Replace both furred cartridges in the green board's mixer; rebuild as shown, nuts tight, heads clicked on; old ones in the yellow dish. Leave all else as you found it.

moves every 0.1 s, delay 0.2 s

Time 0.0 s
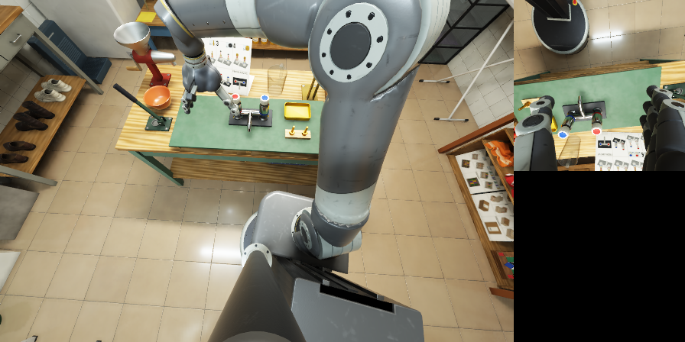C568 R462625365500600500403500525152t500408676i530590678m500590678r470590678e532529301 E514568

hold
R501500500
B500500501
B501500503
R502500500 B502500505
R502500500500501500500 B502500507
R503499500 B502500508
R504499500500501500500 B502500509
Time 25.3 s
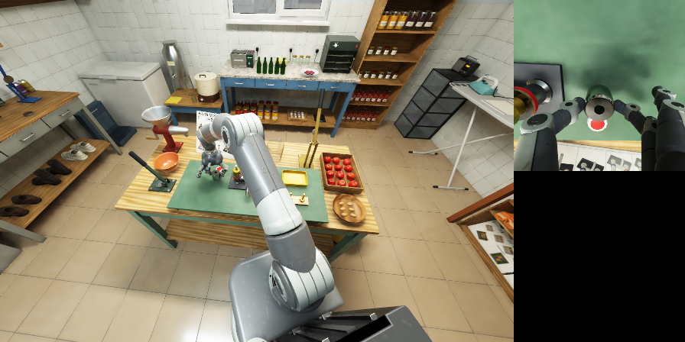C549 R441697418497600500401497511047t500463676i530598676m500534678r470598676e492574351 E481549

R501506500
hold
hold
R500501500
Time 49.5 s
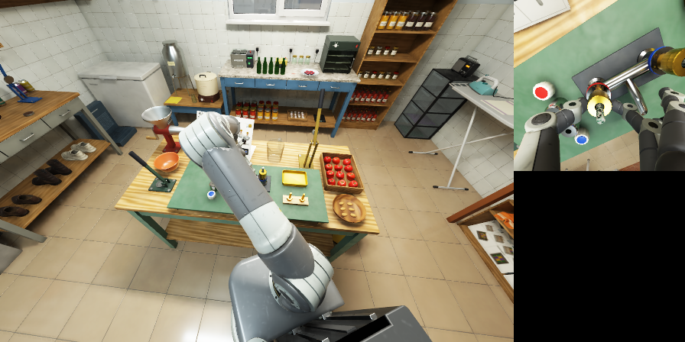C549 R473681414504600498590496457035t500470676i530604672m500528678r470605672e477560331 E481549

R501500500500443500500
R501500500500443500500i500496501r500496502
R501500500499443500500
R501500501499443500500
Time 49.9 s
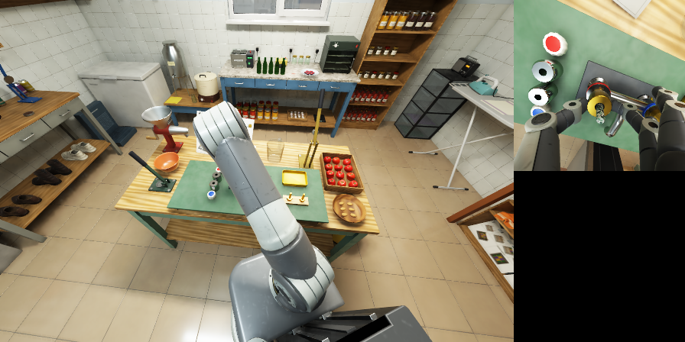C549 R473681414504600502591496542035t500470676i530597675m500528678r470598675e486555333 E481549

R501500501500444500500
R501500501500445500500
R501500501500446500500
R501500501500446501500
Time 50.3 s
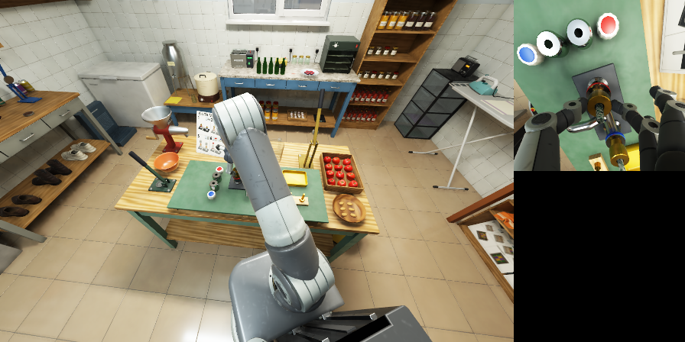C549 R473681414501600504526496597035t500470676i530594676m500528678r470595677e496552336 E481549

R501500501500446501500
R501500501500447500500
R500500501500448500500
R500500501500448500500
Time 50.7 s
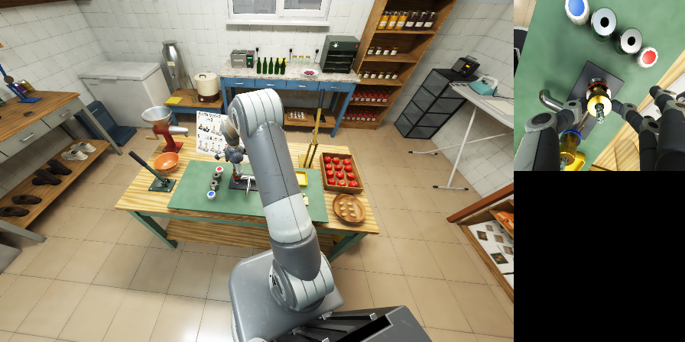C549 R473681414498600504445496584035t500470676i530594676m500528678r470595677e506552340 E481549

R500500501500449500500
R500500501499449500500
R500500500499449500500
R500500500500449500500
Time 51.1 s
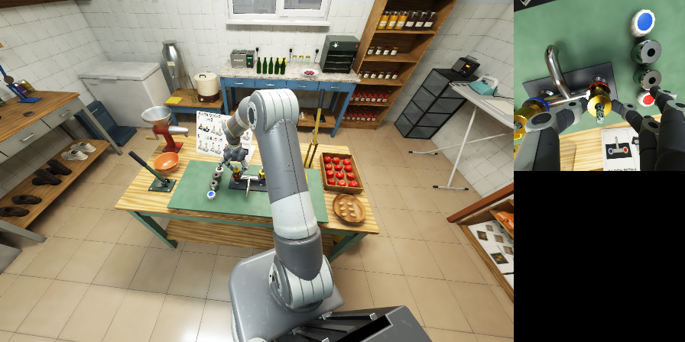C549 R474681414496600501402496519035t500470676i530594676m500528678r470595677e514553344 E481549

R500500500500449500500
R500500500499448500500
R500500500499448500500
R500500500500448500500
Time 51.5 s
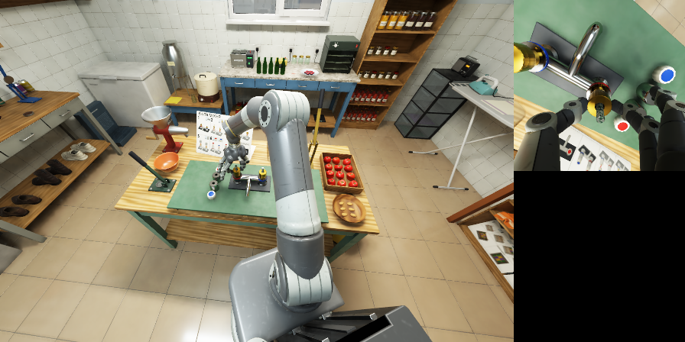C549 R474681414497600498418496443035t500470676i530594676m500529678r470595677e520556348 E481549

R500500500500449500500
R500500500500449500500
R500500500500462500500
R501500500500484500500
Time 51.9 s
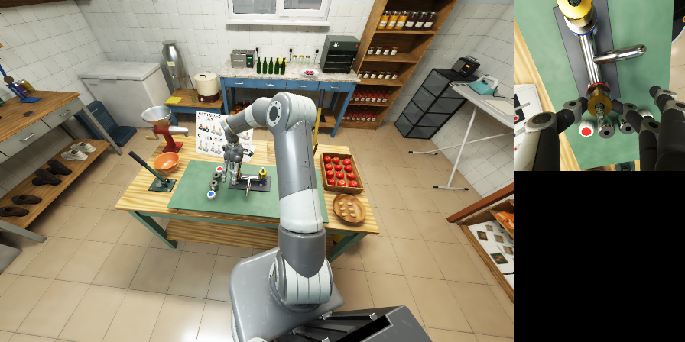C549 R474681414500600496483496401035t500470676i530594676m500529678r470595677e525559350 E481549

hold
hold
Rt500514496m500479493
R501500500499502500500t500504499m500494499
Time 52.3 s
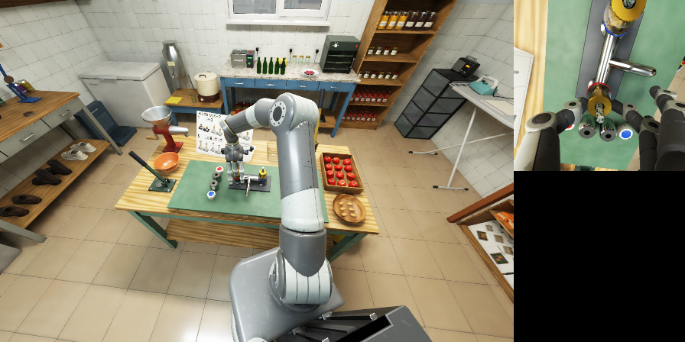C549 R474681414501600496508496400035t500470676i530594676m500529678r470595677e525560351 E481549

R501500500499503500500t500499500m500501500
R501501499500507500500t500498500m500502500
R500501499500524500500t500497500m500503500
R500500499500542500500t500495500i500502499m500504500r500502499
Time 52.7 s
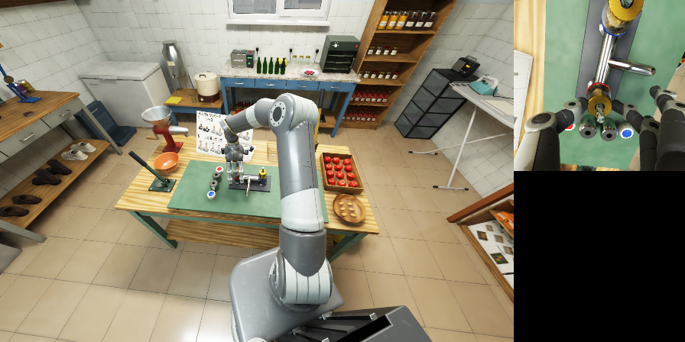C549 R474681414500600496503496400039t500468676i530594676m500531678r470595677e525560351 E481549

R500500500500550500500t500491500i500516492m500507500r500516491
R500500500500552500500t500491500i500520489r500517491
R500500500500552500500t500495500i500517490r500516490
R500499500501551500500i500516489r500516489
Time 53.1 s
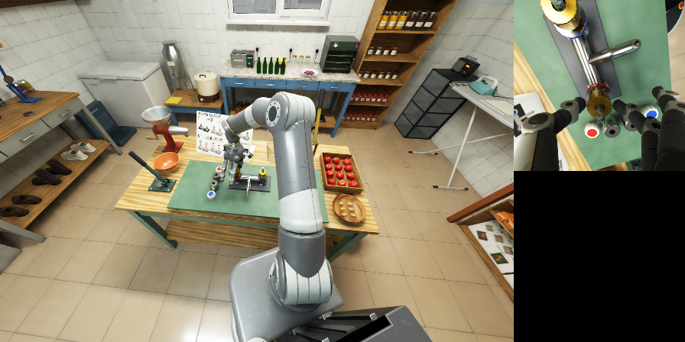C549 R473681414497600496436496423052t500461676i530606670m500537678r470606671e521557349 E481549

R500499500501551500500r500513490
R500500499500551500500i500509493r500510492
R500500500500551500500
R500500500500551500500r500503497
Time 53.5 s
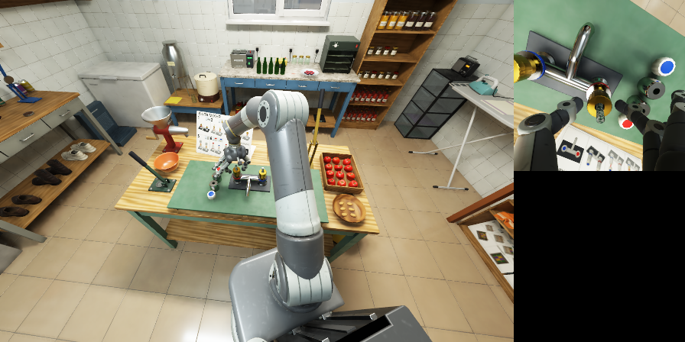C549 R473681414496600500400496492055t500459676i530622659m500538678r470622660e516554345 E481549

R500499499500551500500i500501499
R500499499500552500500
R500500500500553500500r500504496
R500500500500554500500
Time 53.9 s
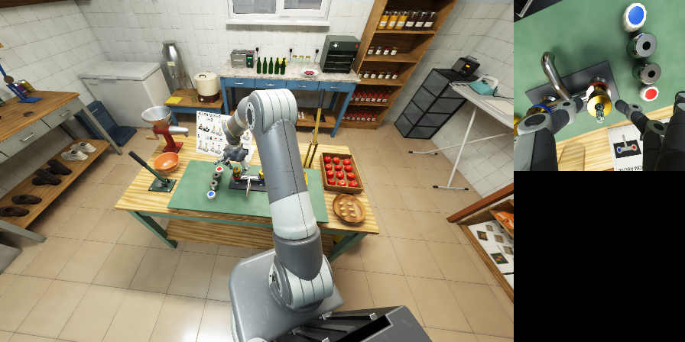C549 R474681414497600503425496566056t500459676i530624657m500538678r470622660e508552341 E481549

R500500500500554500500
R500500499500553500500
R500500500500553500500
R499500500500554499500
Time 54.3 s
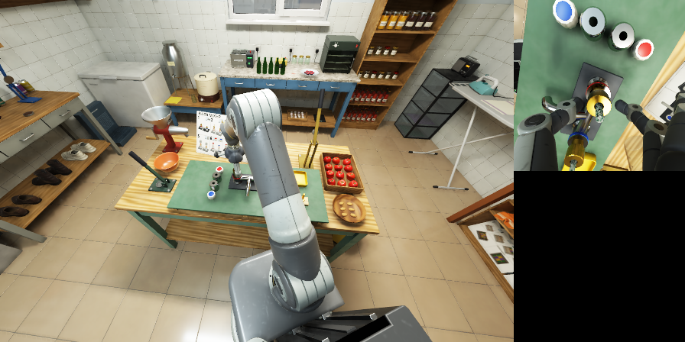C549 R474681414500600504498496600056t500459676i530624657m500538678r470622660e499552337 E481549

R499500500500555499500
R499500500501556500500
R500500500501556500500
R501500500500556500500
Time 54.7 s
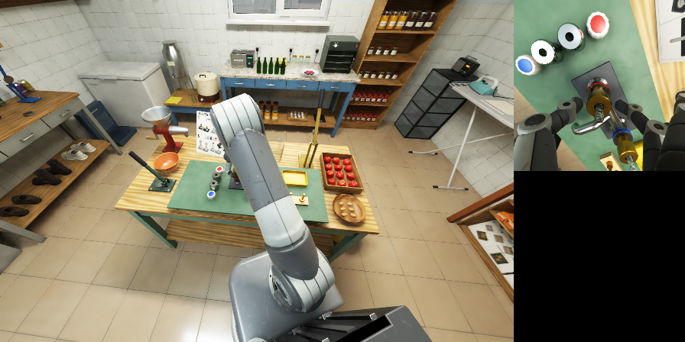C549 R474681414503600503575496567056t500459676i530624657m500538678r470622660e489554334 E481549

R500500501500556500500
R500500500500556499500
R500500500500556499500
R500500500500556500500
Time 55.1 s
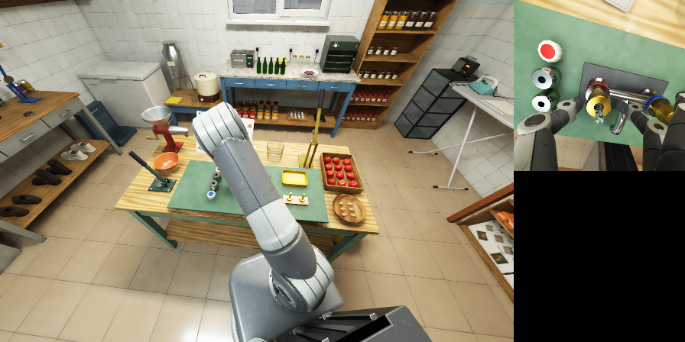C549 R474681414504600499599496486056t500459676i530624657m500538678r470622660e480559332 E481549

R500500500500556500500
R501500500500556500500
R500501500500556500500
R501501500500556499500
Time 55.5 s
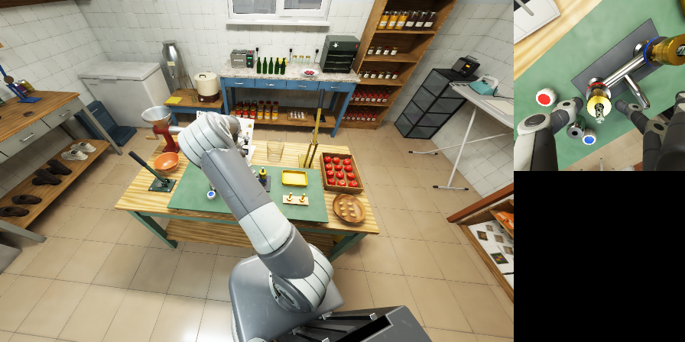C549 R474681414502600496552496415056t500459676i530624657m500538678r470622660e472564330 E481549

R500500500500556499500
R500500500500539500500
R500500500500515500500
R501500500
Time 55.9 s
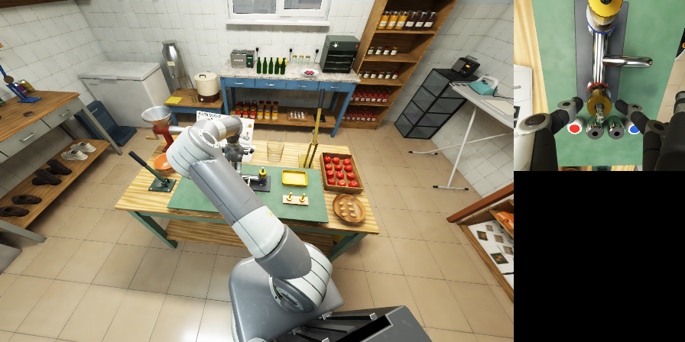C549 R474681414499600496478496402056t500459676i530624657m500538678r470622660e465570328 E481549

hold
Rt500502500m500498500r500503497
Rt500505500m500495500
hold
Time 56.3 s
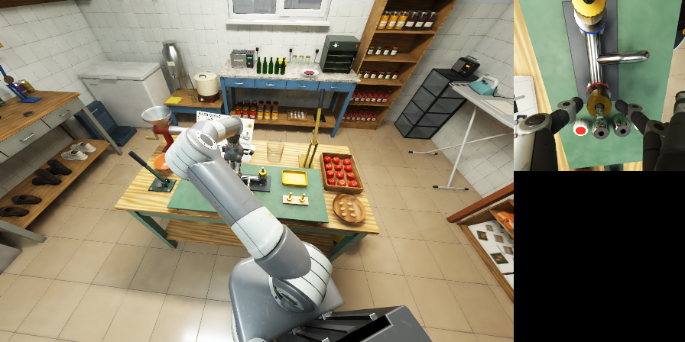C549 R474681414499600496476496403055t500459676i530624657m500538678r470622660e464571328 E481549

Rt500505500m500495500
Rt500505500m500495500
Rt500505500m500495500
Rt500505500m500495500
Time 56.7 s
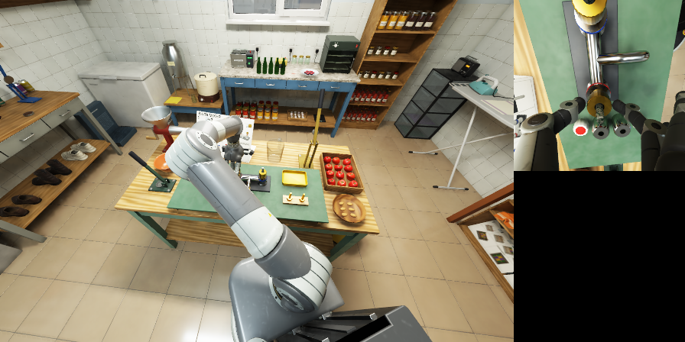C549 R474681414499600496476496403044t500465676i530624657m500532678r470621660e464571328 E481549

Rt500505500m500499500
Rt500505499i500499501m500492498r500503497
Rt500512496i500494505m500481494r500499500
Rt500518494i500493506m500471489r500496503
R500500500500483500500t500519494i500492506m500471489r500494505
R500500500500459500500t500519494i500492506m500470489r500495504
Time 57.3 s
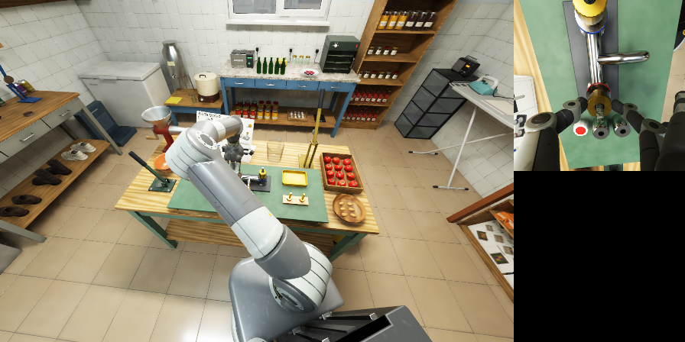C549 R474681414499600496477496403037t500469676i530622660m500529678r470618663e464571328 E481549

R501499500500446500500i500492506r500496503
R501499500500443500500i500492505
R500499500500443500500i500492505r500497502
R501499500500443500500i500492505
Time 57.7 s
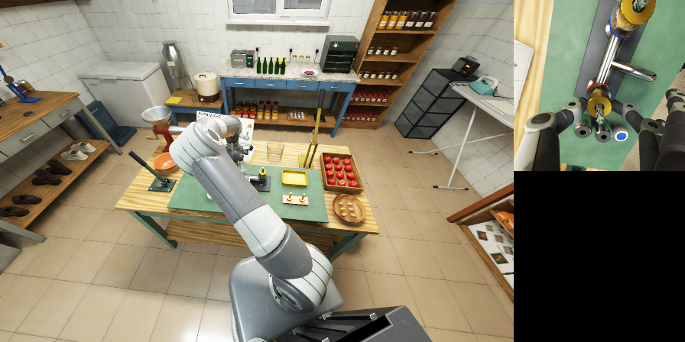C549 R474681414502600496538496408036t500469676i530612667m500528678r470611668e471565330 E481549

R501499500500443500500i500492505r500498501
R501499500500444500500i500492505
R501499500499444500500i500494503r500498501
R501499500499443500500r500496502
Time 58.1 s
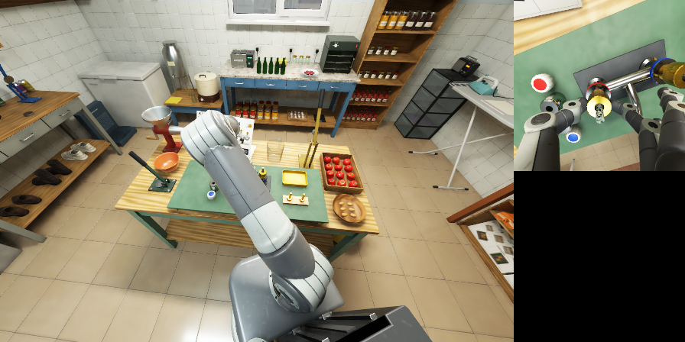C549 R474681414504600499596496471036t500469676i530603673m500528678r470608670e479559331 E481549

R501500500500443500500
R501500500500444500500i500497501r500496502
R501500500500444500500r500495502
R501500500499443500500
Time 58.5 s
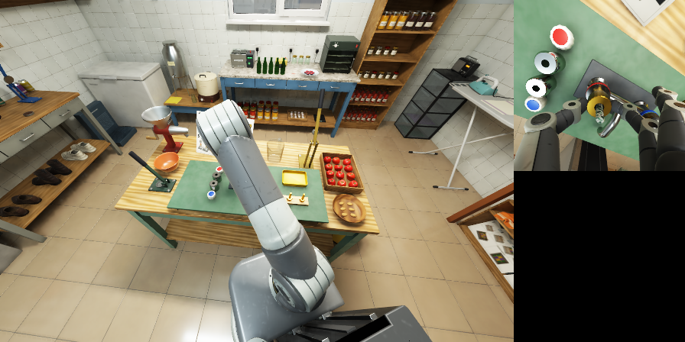C549 R473681414504600503583495555036t500469676i530598675m500528678r470604672e488555334 E481549

R501500500499444500500r500495502
R501500500500445500500i500499500r500495502
R502500500500446501500
R502500500499446500500
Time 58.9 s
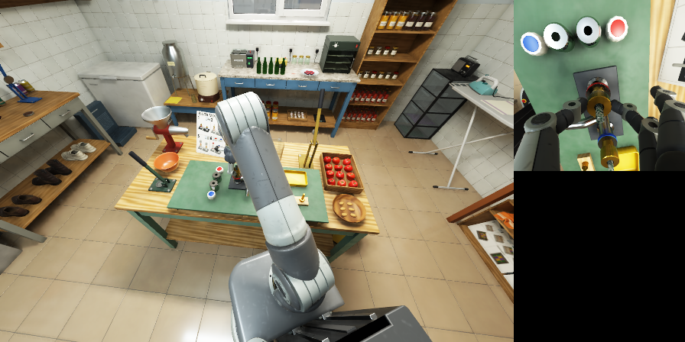C549 R473681414501600504511496599036t500469676i530595676m500528678r470598675e498552336 E481549

R501500501499447500500
R501500501500448500500
R501500500500449500500
R501500501499449500500
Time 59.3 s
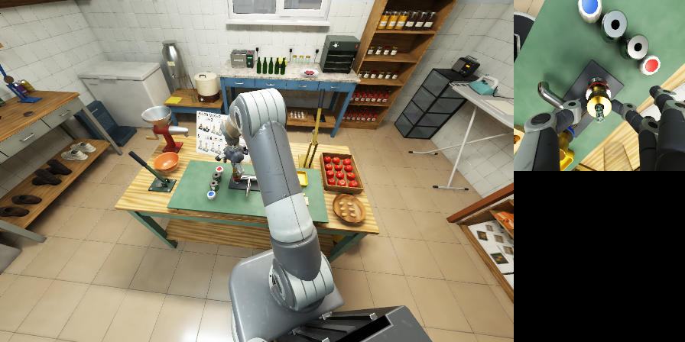C549 R473681414498600503434496575036t500469676i530594676m500528678r470595676e507552340 E481549

R501500501499449500500
R501500501500449500500
R501500501500449500500
R501500501499448500500
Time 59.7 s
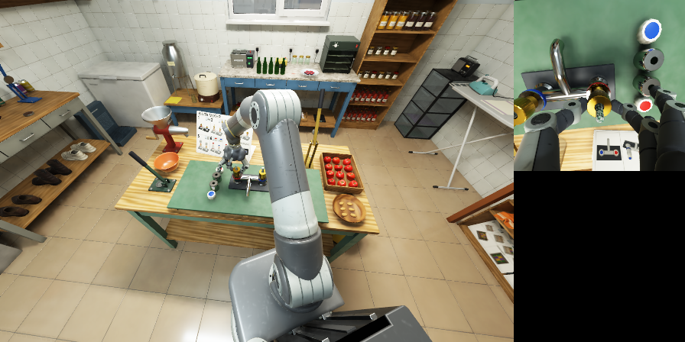C549 R473681414496600500400496506036t500469676i530594676m500528678r470595676e515554344 E481549

R501500501499448500500
R500500501500449500500
R500500500500449500500
R500500500500449500500
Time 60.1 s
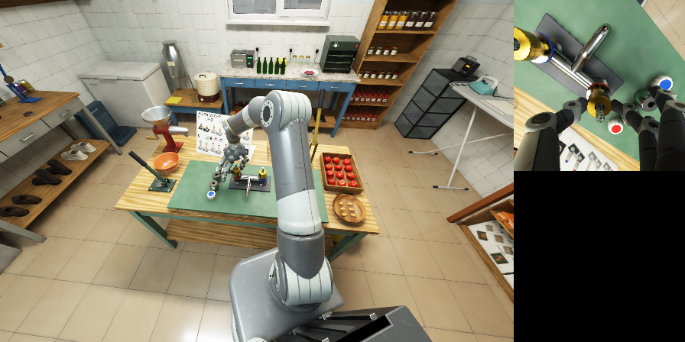C549 R474681414497600497427496432036t500469676i530594676m500528678r470595676e521557348 E481549

R500500500500449500500
R500500500500457500500
R500500500500477500500
hold
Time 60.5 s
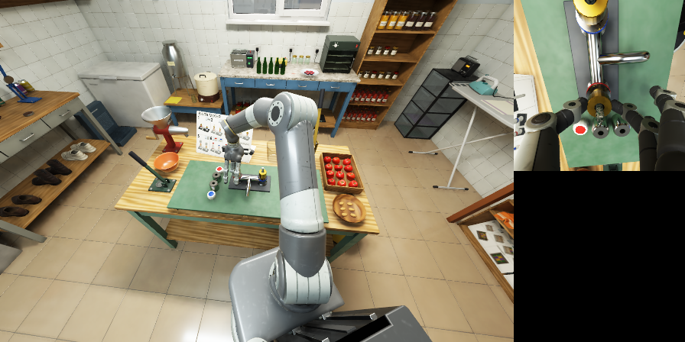C549 R474681414500600496495496400036t500469676i530594676m500528678r470595676e525560351 E481549

hold
Rt500516495m500475491
R500500500500502500500t500507498m500489497
R500500500500503500500t500499500m500501500
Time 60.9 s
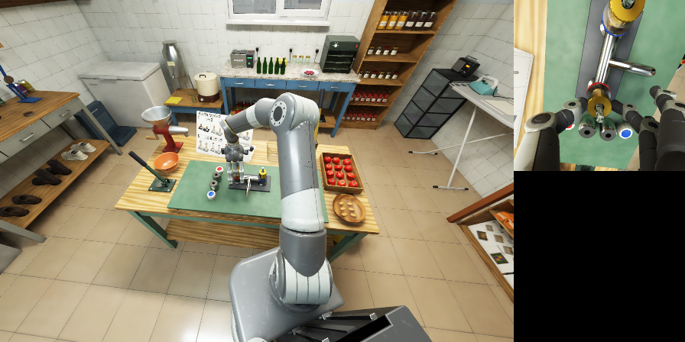C549 R474681414500600496507496400036t500469676i530594676m500528678r470595676e526560351 E481549

R500500500500506500500t500498500m500502500
R501500500500523500500t500497500m500502500
R500500500500542500500t500496500m500503500
R500500500500550500500t500492500i500513494m500508500r500512494
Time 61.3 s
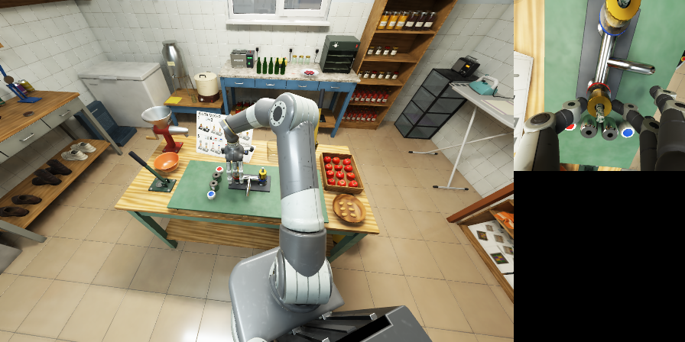C549 R474681414500600496498496400041t500467676i530594676m500531678r470595676e525559350 E481549

R500500500500552500500i500520489m500507500r500520489
R500500499500552500500t500495500i500517490r500520488
R501499499500552500500i500516489r500516489
R501499500500551500500i500513491r500511491
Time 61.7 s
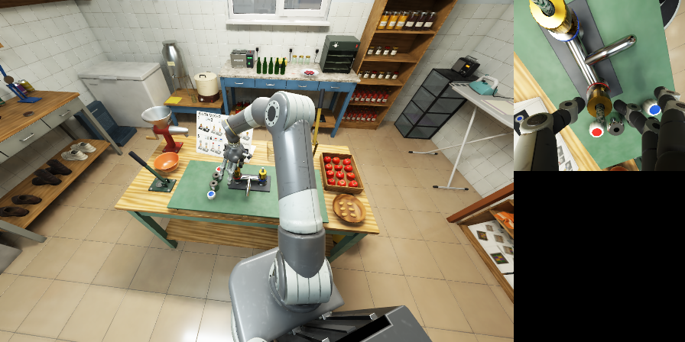C549 R474681414497600497429496430054t500461676i530608669m500538678r470609669e520556347 E481549

R500500500500551500500i500510492r500508493
R500500500500551500500r500505496
R500500499500551500500i500502498
R500499499500551500500i500505496r500501499
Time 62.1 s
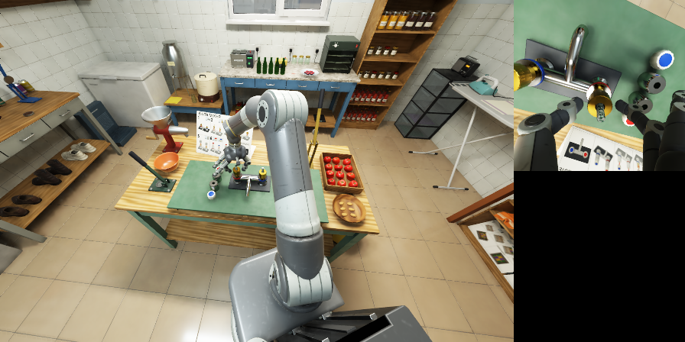C549 R474681414496600500400496502056t500459676i530622659m500539678r470622659e514553344 E481549

R500499500500552500500i500505496
R500500500500553500500
R499500500500553500500
R499500500500553499500
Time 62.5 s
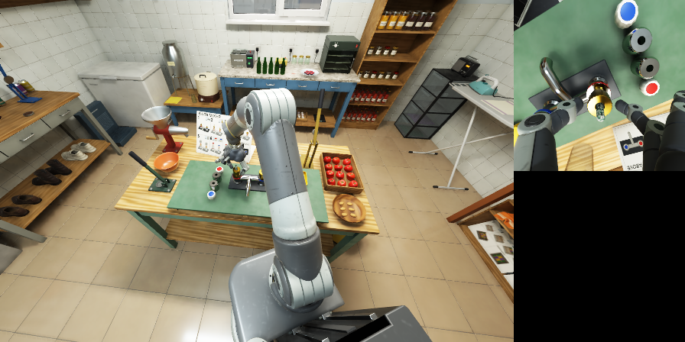C549 R474681414497600503432496573056t500459676i530625657m500539678r470624657e506551340 E481549

R500500500500554499500
R500500500500554500500
R500500500501554500500
R500500500500555500500
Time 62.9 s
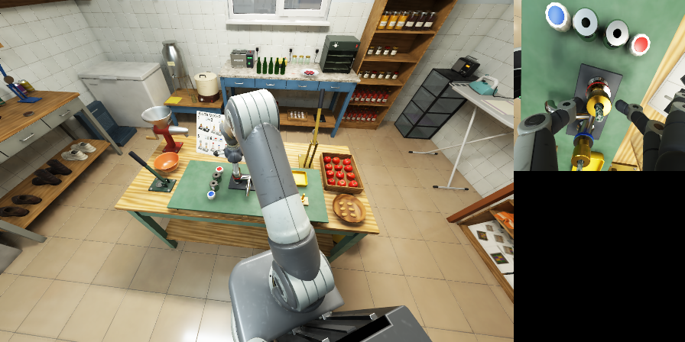C549 R474681414500600504509496600056t500459676i530623658m500539678r470624657e497552336 E481549

R499500499500556500500
R500500500500556499500
R500500500500556499500
R500500500501556500500
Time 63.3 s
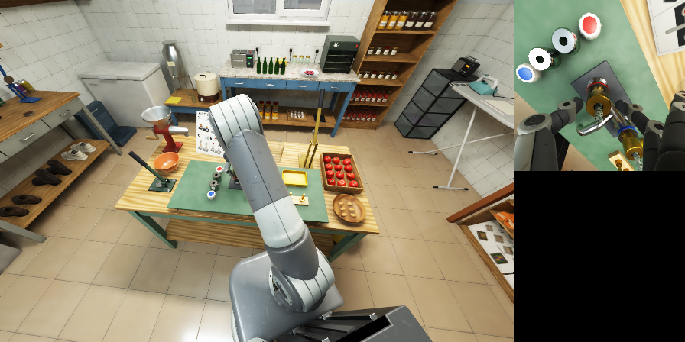C549 R474681414503600502581496558056t500459676i530623658m500539678r470624657e487555333 E481549

R500500500500556500500
R500500500500556500500
R500501501500556500500
R500500500500556499500
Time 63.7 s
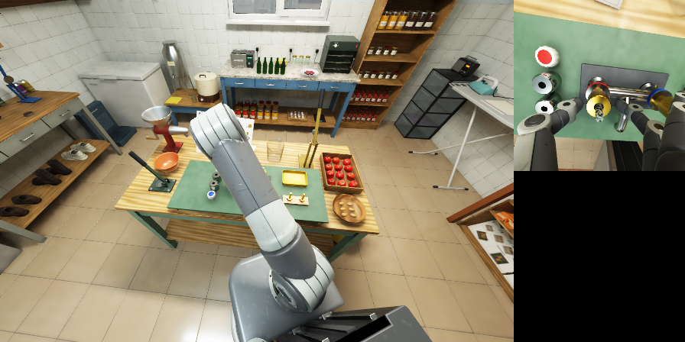C549 R474681414504600499597496475056t500459676i530623658m500539678r470624657e478560331 E481549

R501500500500556499500
R501500500500556500500
R501500500500556500500
R500500500500555500500
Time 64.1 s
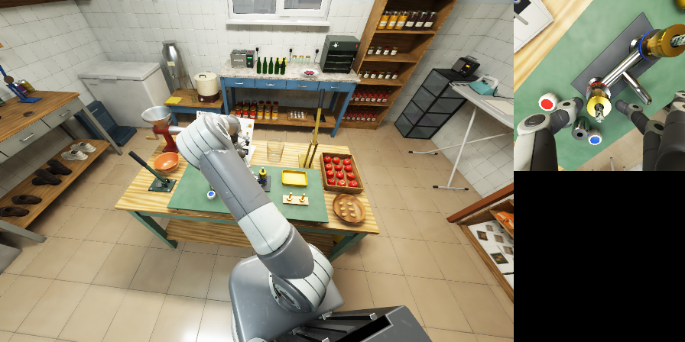C549 R474681414502600496543496410056t500459676i530623658m500539678r470624657e470566329 E481549

R500501500500538500500
R500500500500515500500
hold
R501500500
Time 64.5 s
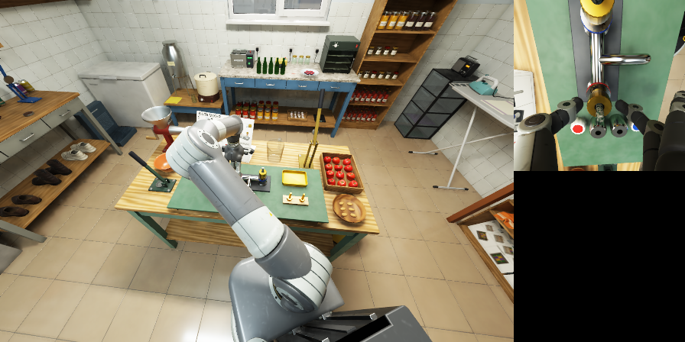C549 R474681414499600496477496403056t500459676i530623658m500539678r470624657e465570328 E481549

hold
hold
Rt500505500m500495500
hold
Rm500495500
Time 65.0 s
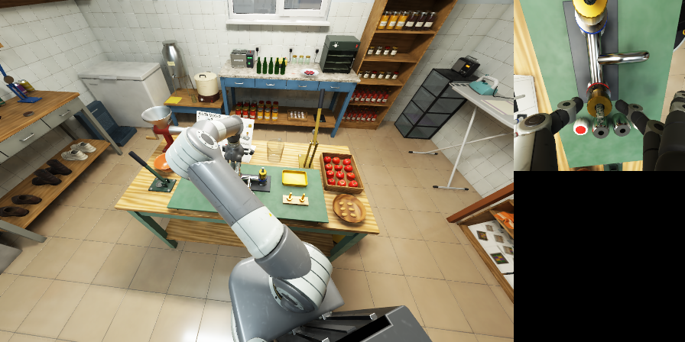C549 R474681414499600496477496403056t500459676i530623658m500539678r470624657e465570328 E481549

Rt500505500m500495500
Rt500505500m500495500
Rt500505500m500495500
Rt500505500m500495500
